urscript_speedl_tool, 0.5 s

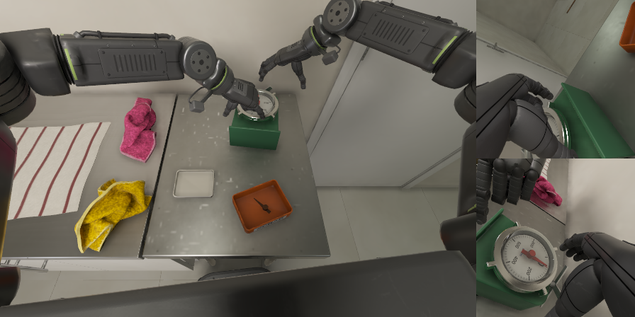R 122 381 495, 0 100 1, -95 -1 30, 81, tips 13 -20 99, 18 98 99, 3 99 100, -10 99 97, -23 96 80. L 16 406 396, 3 97 25, -99 0 10, 61, tips 13 11 103, 13 -89 104, 5 -36 63, -8 -34 56, -18 -33 50. Base. Head -6 57. Camera 548, 0 84 54, 100 0 0

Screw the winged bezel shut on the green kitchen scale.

speedl(in_tool([0.000, 0.001, 0.000, 0.00, 0.00, 0.00]), a=5) # right
rq_move(0) # right
set_thumb([0.000, 0.000, 0.000]) # right
set_index([0.000, 0.000, 0.000]) # right
set_middle([0.000, 0.000, 0.000]) # right
set_ring([0.000, 0.000, 0.000]) # right
set_little([0.000, 0.000, 0.000]) # right
speedl(in_tool([-0.002, -0.019, 0.003, -0.01, -0.02, 0.03]), a=5) # left
rq_move(65) # left
set_thumb([0.000, 0.000, 0.000]) # left
set_index([0.000, 0.000, 0.000]) # left
set_middle([0.000, 0.000, 0.000]) # left
set_ring([0.000, 0.000, 0.000]) # left
set_little([0.000, 0.000, 0.000]) # left
set_base([0.000, 0.000, 0.000])
set_head([0.00, 0.00])
